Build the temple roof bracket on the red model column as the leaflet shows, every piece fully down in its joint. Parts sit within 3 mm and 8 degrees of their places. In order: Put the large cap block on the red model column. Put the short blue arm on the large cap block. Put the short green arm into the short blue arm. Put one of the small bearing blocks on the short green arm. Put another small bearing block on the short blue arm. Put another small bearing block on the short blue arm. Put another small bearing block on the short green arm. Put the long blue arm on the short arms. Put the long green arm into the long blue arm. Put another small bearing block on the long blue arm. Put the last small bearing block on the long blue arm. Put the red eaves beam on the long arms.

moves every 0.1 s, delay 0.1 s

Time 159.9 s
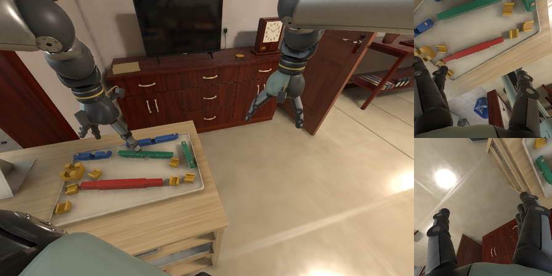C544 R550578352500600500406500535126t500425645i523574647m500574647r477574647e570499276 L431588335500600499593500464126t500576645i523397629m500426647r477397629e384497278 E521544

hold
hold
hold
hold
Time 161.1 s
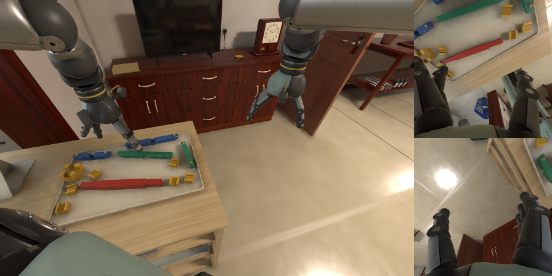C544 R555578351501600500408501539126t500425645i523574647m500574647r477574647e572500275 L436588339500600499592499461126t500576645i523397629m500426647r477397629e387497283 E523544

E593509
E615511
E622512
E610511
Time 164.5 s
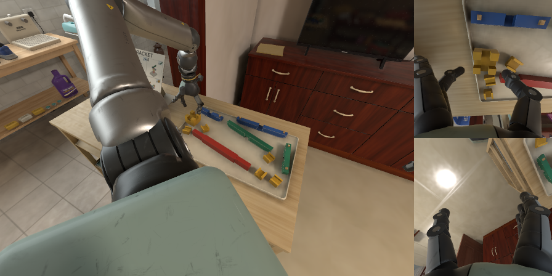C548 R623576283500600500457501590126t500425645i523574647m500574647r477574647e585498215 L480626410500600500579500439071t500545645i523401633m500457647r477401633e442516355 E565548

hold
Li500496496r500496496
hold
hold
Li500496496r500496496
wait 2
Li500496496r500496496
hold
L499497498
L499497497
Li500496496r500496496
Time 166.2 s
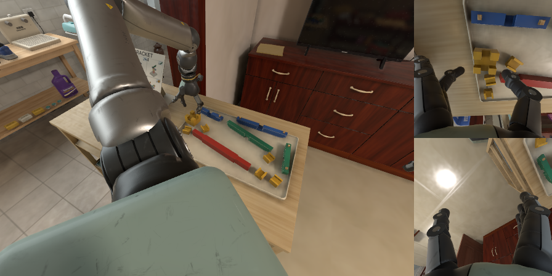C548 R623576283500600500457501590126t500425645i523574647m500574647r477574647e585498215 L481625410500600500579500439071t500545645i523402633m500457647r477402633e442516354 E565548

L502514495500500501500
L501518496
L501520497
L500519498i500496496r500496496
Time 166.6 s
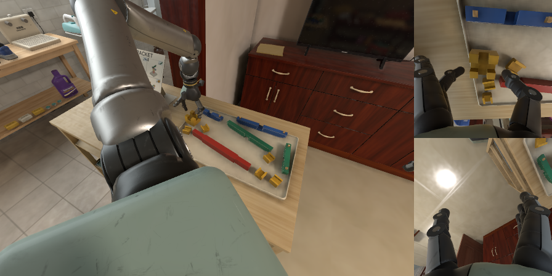C548 R623577283500600500457501590126t500425645i523574647m500574647r477574647e585498215 L482632408499600500579500439071t500545645i523403634m500457647r477403634e443519357 E565548

L499516498t500499500i500495495m500502500r500495495
L499512499t500495500m500505500
L499509498t500492500m500508500
L499506498t500490500m500505500
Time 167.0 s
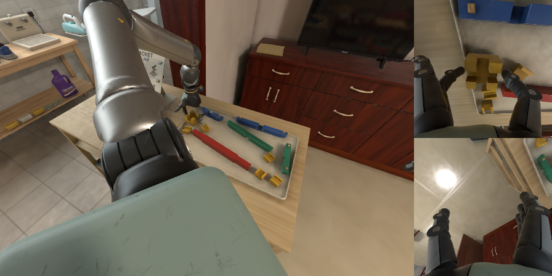C548 R623576283500600500457501590126t500425645i523574647m500574647r477574647e585498215 L482640408499600500579500439066t500544645i523402633m500460647r477402633e443524359 E565548

L500503499t500495500m500505500
Lt500495500m500505500
Lt500495499i500496496m500509498r500496496
L499499498t500484497i500498498m500524494r500498498
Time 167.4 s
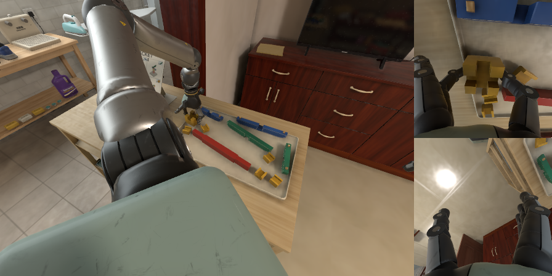C548 R623576283500600500457501590126t500425645i523574647m500574647r477574647e585498215 L482642408499600500579500439054t500537645i523402633m500465647r477402633e444525359 E565548

Lt500475493i500501501m500537487r500501501
Lt500476494i500504503m500535489r500504503
Lt500478494i500505504m500532490r500505504
Lt500481495i500505504m500528492r500505504
Lt500483497i500505504m500525494r500505504
Lt500485497m500523495
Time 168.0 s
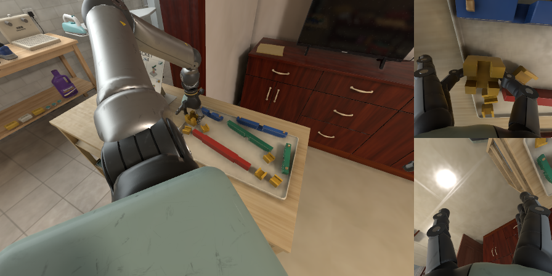C548 R623576283500600500457501590126t500425645i523574647m500574647r477574647e585498215 L482642408499600500579500439052t500536645i523409639m500466646r477409639e443525359 E565548

Lt500486497m500521495
hold
Lt500487498m500520496
L500498499
L500495499m500519496
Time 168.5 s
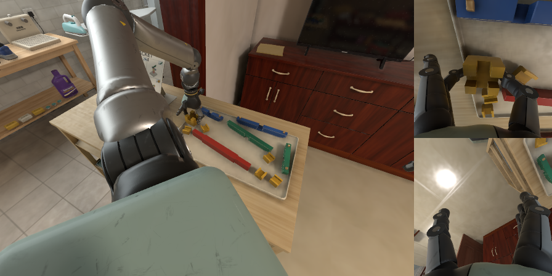C548 R623576283500600500457501590126t500425645i523574647m500574647r477574647e585498215 L482642408499600500579500439053t500536645i523413641m500466647r477413641e443525359 E565548

L499490498
L498482498500499500500
L495476498500497500500
L487470499500493500500e492485490
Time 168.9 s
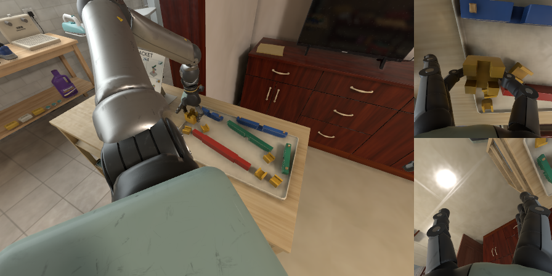C548 R623577283500600499457501590126t500425645i523574647m500574647r477574647e585498215 L481636408499600500580500440053t500536645i523413641m500466647r477413641e443522358 E565548

L478467498500489500500
L469465498500484500500
L463463498500481500500
L461462498500480500500
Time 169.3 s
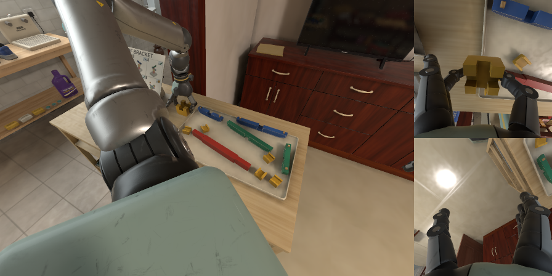C548 R622577283500600500457501590126t500425645i523574647m500574647r477574647e585498215 L471623408499600500590501457053t500536645i523413641m500466647r477413641e438514351 E565548

L461462498500479500500
L463463498500479500500
L464466498500481500500
L465472498500482500500
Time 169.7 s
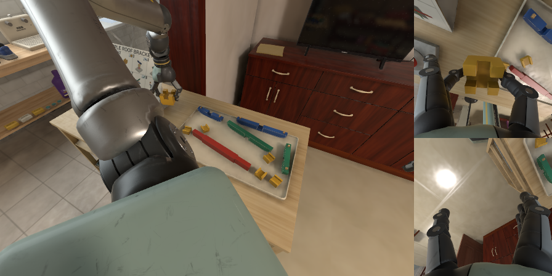C548 R623577283500600500457501590126t500425645i523574647m500574647r477574647e585498215 L454607408500600500599500486053t500536645i523413641m500466647r477413641e432505341 E565548

L465479498500482500500
L461488497500480501500
L455495497500477501500e489506495
L450498498500474500500
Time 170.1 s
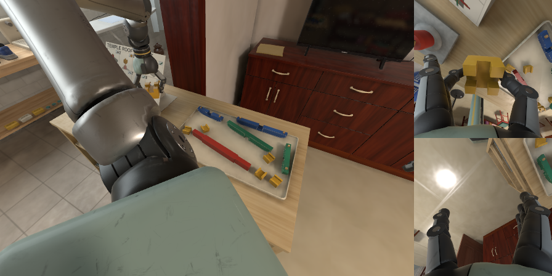C548 R623577283500600500457501590126t500425645i523574647m500574647r477574647e585498215 L435600407499600500598501521053t500536645i523413641m500466647r477413641e427503335 E565548

L448500498500472500500
L448503497500472501500
L448506497500472501500
L450509497500474500500
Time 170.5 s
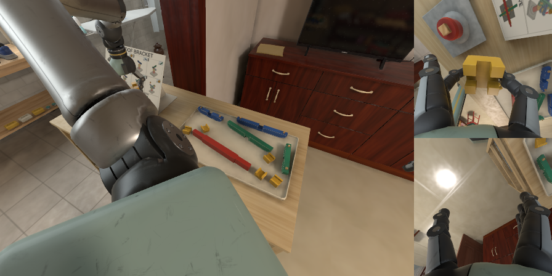C548 R623577283500600500457501590126t500425645i523574647m500574647r477574647e585498215 L413602407500600499580501560053t500536645i523413641m500466647r477413641e422508334 E565548

L453511497500476500500
L458511498500478501500
L465510498500481501500
L473509498500486501500
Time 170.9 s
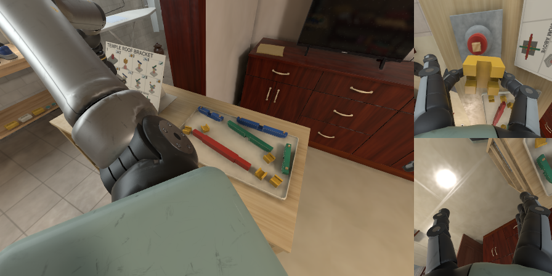C548 R623577283500600500457501590126t500425645i523574647m500574647r477574647e585498215 L394607407500600498556502583053t500536645i523413641m500466647r477413641e420515337 E565548

L481509498500490501500
L488508498500494501500
L494505498501497500500
L498504498
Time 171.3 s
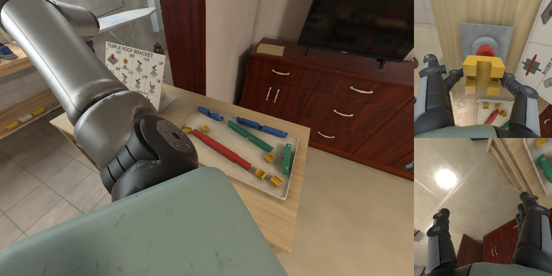C548 R623577283500600500457501590126t500425645i523574647m500574647r477574647e585498215 L389611407500600498547502588053t500536645i523413641m500466647r477413641e419519339 E565548

L499502498
hold
L500500499
hold
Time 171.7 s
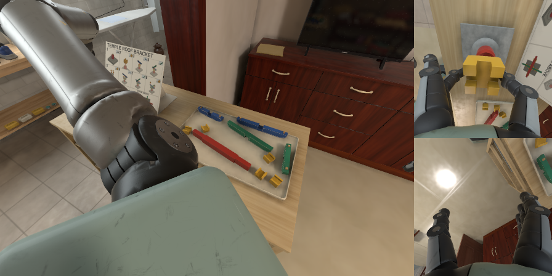C548 R623577283500600500457501590126t500425645i523574647m500574647r477574647e585498215 L389612407500600499547501588053t500536645i523413641m500466647r477413641e419520339 E565548

hold
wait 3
L500499499
L500501500
L501502500
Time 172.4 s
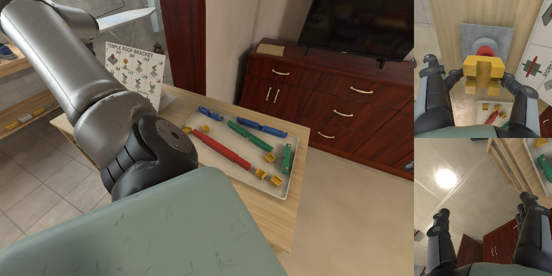C548 R623577283500600500457501590126t500425645i523574647m500574647r477574647e585498215 L389612407500600499547501588053t500536645i523413641m500466647r477413641e419520339 E565548

L501502500
L501502500
L501502500
L501503500499500499500
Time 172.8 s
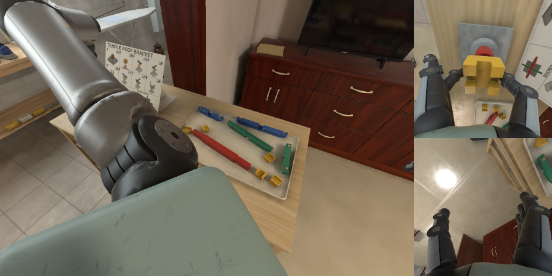C548 R623577283500600500457501590126t500425645i523574647m500574647r477574647e585498215 L389614408500600499547501588053t500536645i523413641m500466647r477413641e419521340 E565548

L500503499
L500504499
L500504499
L499504498
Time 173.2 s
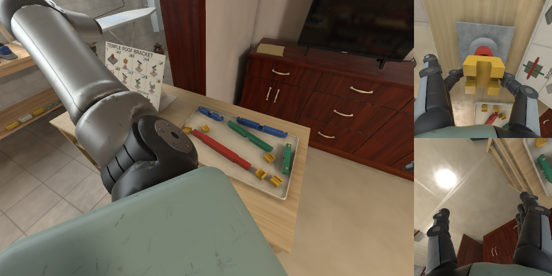C548 R623577283500600499457501590126t500425645i523574647m500574647r477574647e585498215 L389616408501600497547502588053t500536645i523413641m500466647r477413641e419523341 E565548

L499503498
L500504498
L500504499
L500502499
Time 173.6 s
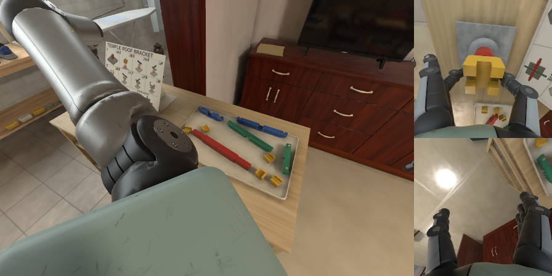C548 R623577283500600500457501590126t500425645i523574647m500574647r477574647e585498215 L389618408501600497547502588053t500536645i523413641m500466647r477413641e419524341 E565548

hold
L500499498
hold
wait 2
Lt500494499i500499499m500510498r500499499
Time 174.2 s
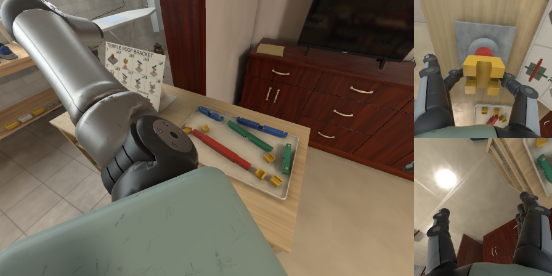C548 R623577283500600500457501590126t500425645i523574647m500574647r477574647e585498215 L389619408501600498547502588053t500536645i523413641m500465647r477413641e419524341 E565548

Lt500501500i500499500m500501500r500499500
Lm500499500
Li500499499r500499499
Lt500501500m500499500
Li500501501m500499500r500501501
Lt500505500m500495500
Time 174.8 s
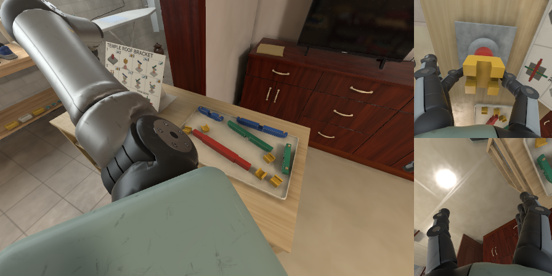C548 R623577283500600500457501590126t500425645i523574647m500574647r477574647e585498215 L389618408501600498547502588056t500538645i523413641m500464647r477413641e419524341 E565548

Lt500508500i500492494m500493500r500492494
Lt500506500m500495500
Li500487490r500487490
Li500488491r500488491
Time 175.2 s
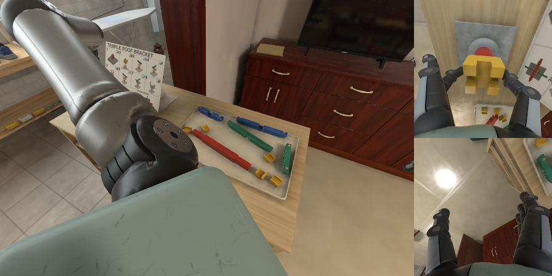C548 R623577283500600500457501590126t500425645i523574647m500574647r477574647e585498215 L389618408501600497547502588068t500544645i523410639m500458647r477410639e419524341 E565548

hold
Li500493494r500493494
hold
hold
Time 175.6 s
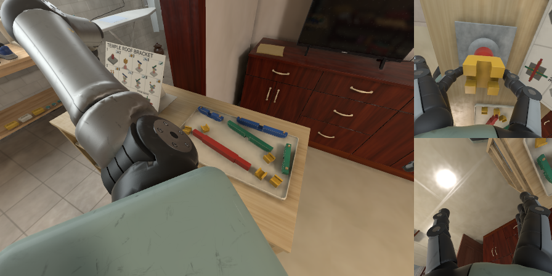C548 R623577283500600500457501590126t500425645i523574647m500574647r477574647e585498215 L389618408501600497547502588069t500544645i523398630m500458647r477398630e419524341 E565548

hold
L499497499e500504501
L499494499
L500487498
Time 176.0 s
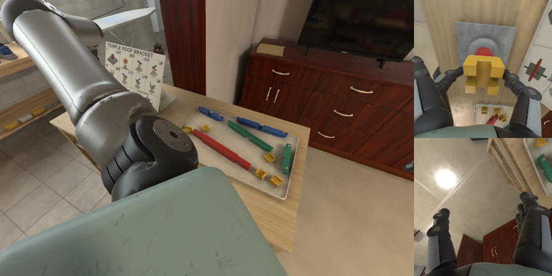C548 R623577283500600500457501590126t500425645i523574647m500574647r477574647e585498215 L389617408501600498547502588069t500544645i523398630m500458647r477398630e419524341 E565548

L500479498
L502471498t500497500m500503500
L505465499t500493500m500507500
L514462499500501500500t500490500m500510500
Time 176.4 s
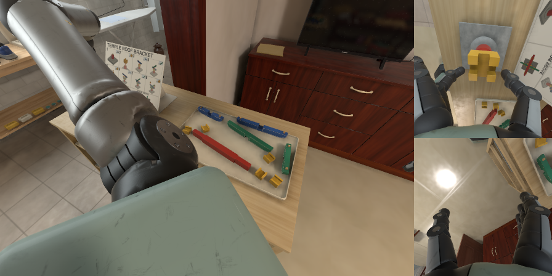C548 R623577283500600499457501590126t500425645i523574647m500574647r477574647e585498215 L390608408501600498547502588067t500543645i523398630m500459647r477398630e420520340 E565548

L524461500t500488500m500512500
L531460500500501500500t500488500m500512500
L534461500500502500500t500497499m500505499
L536461500t500487497i500502502m500520495r500502502
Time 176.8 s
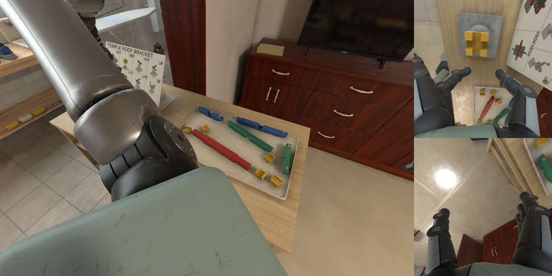C548 R623577283500600499457501590126t500425645i523574647m500574647r477574647e585498215 L403589409500600498549502587041t500531645i523398630m500472647r477398630e427506337 E565548

L538462501499501500500t500498500i500500499m500502500r500500499e527473499
L540468501499501500500t500498500e529474499
L543478501499502500500t500490498i500501500m500511497r500501500
L544490501t500499501i500496496m500498501r500496496
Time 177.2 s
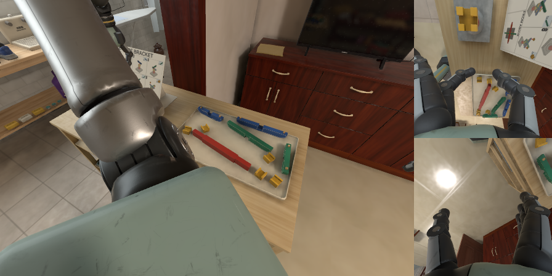C548 R623577283500600499457501590126t500425645i523574647m500574647r477574647e585498215 L420575410498600496550504586031t500526644i523401633m500478646r477401633e437495336 E565548

L544501501499501500500i500496496r500496496
L544512501499502500500i500496496m500492502r500496496
L543522501i500496496r500496496
L544528501500501499500t500501500
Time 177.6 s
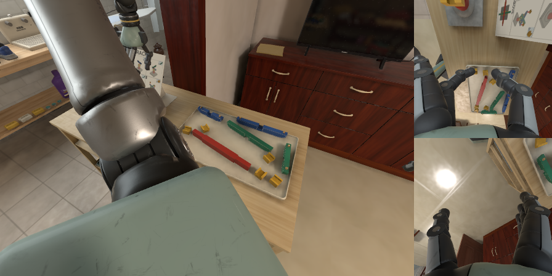C548 R623577283500600500457501590126t500425645i523574647m500574647r477574647e585498215 L440580411498600495552505585031t500525645i523402633m500476646r477402633e439496337 E565548

L543529501500502500500i500496496r500496496
L543529501
L544530501500502500500
L544530501
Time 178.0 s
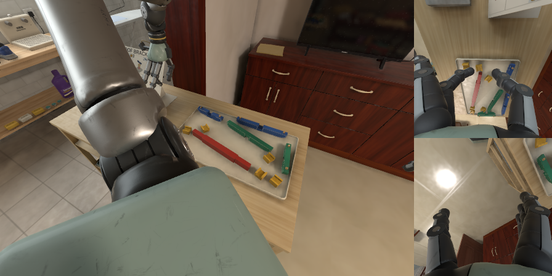C548 R623577283500600500457501590126t500425645i523574647m500574647r477574647e585498215 L460594411497600495554506584033t500526645i523402633m500476646r477402633e440502344 E565548

L543529501500501500500r500496496
L543529501499501500500i500496496
L543529500499502500500
L543530500500502500500
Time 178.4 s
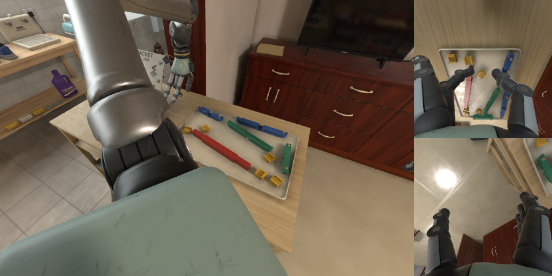C548 R623577283500600500457501590126t500425645i523574647m500574647r477574647e585498215 L476605412496600493556508583033t500526645i523403634m500476646r477403634e445508351 E565548

L543530501500502500500r500496496
L543529501500502500500
L541528501i500496497
L537525500500501500500
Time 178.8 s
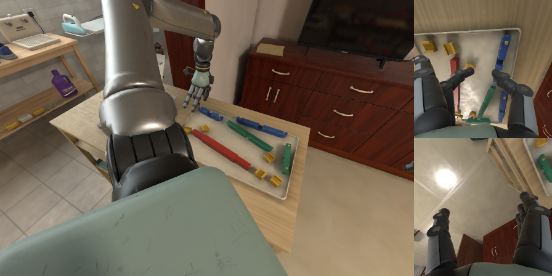C548 R622577283500600499457501590126t500425645i523574647m500574647r477574647e585498215 L495619413495600493558509581033t500526645i523403634m500476646r477403634e456516360 E565548

L534522500r500496497
L527517500501501500500i500496496
L521513499
L515509499500501499500i500496497r500496496
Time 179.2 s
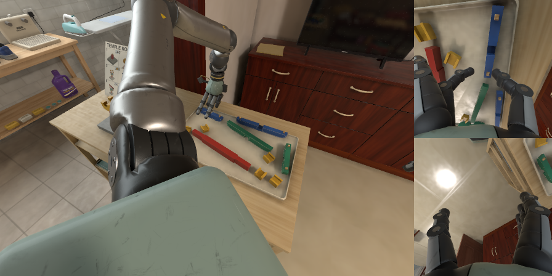C548 R622577283500600499457501590126t500425645i523574647m500574647r477574647e584498215 L510629413494600493559509581033t500526645i523401632m500476646r477401632e470522365 E565548

L509505499r500496497
L504502499
L502500499i500499499
hold
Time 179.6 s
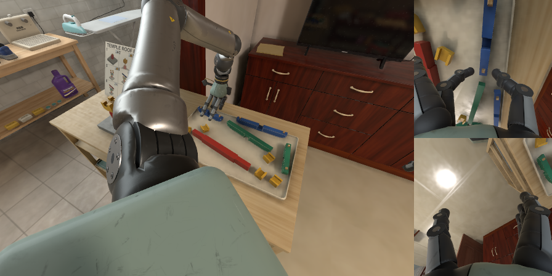C548 R622577283500600500457501590126t500425645i523574647m500574647r477574647e584498215 L513631414495600492559509580033t500526645i523397629m500476646r477398630e473523366 E565548

hold
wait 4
L499501499
L498504499
L498508499500501500500
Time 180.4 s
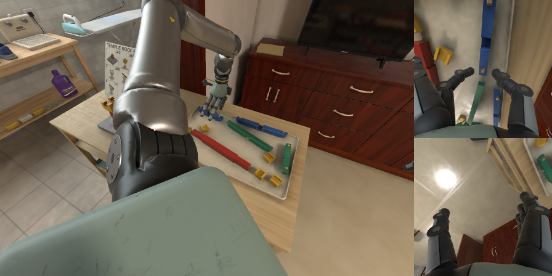C548 R622577283500600500457501590126t500425645i523574647m500574647r477574647e584498215 L513632414495600493559509580033t500526645i523398629m500476646r477397629e473524366 E565548

L498512499
L498514499
L499513499t500498500m500501500
L499510499t500495500m500505500
